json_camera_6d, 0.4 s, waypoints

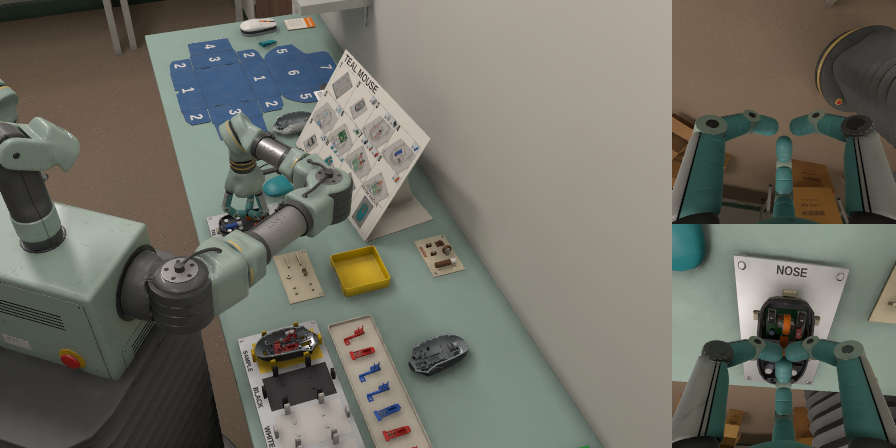R -210 -24 1631, -1 72 70, -10 69 -71, 5, tips 0 -10 133, 9 5 133, -10 5 134. L -711 -89 1569, -1 72 70, 93 27 -26, 14, tips 0 15 132, 13 -8 132, -13 -7 133. Base. Camera 1175, 1 -71 -70
{"right": {"position": [-0.210, -0.024, 1.631], "rotation": [0.995, 0.080, -0.061, -0.099, 0.694, -0.713], "gripper": 0.005, "thumb": [0.000, -0.010, 0.133], "index": [0.009, 0.005, 0.133], "middle": [-0.010, 0.005, 0.134]}, "left": {"position": [-0.711, -0.089, 1.569], "rotation": [0.372, -0.645, 0.668, 0.928, 0.265, -0.260], "gripper": 0.014, "thumb": [0.000, 0.015, 0.132], "index": [0.013, -0.008, 0.132], "middle": [-0.013, -0.007, 0.133]}, "base": [0.000, 0.000, 0.000]}

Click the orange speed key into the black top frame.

{"right": {"position": [-0.210, -0.031, 1.623], "rotation": [0.995, 0.081, -0.059, -0.099, 0.692, -0.715], "gripper": 0.021, "thumb": [0.000, -0.018, 0.133], "index": [0.017, 0.010, 0.133], "middle": [-0.017, 0.010, 0.133]}, "left": {"position": [-0.711, -0.089, 1.569], "rotation": [0.376, -0.644, 0.667, 0.927, 0.270, -0.261], "gripper": 0.014, "thumb": [0.000, 0.015, 0.132], "index": [0.014, -0.008, 0.132], "middle": [-0.013, -0.007, 0.132]}, "base": [0.000, 0.000, 0.000]}
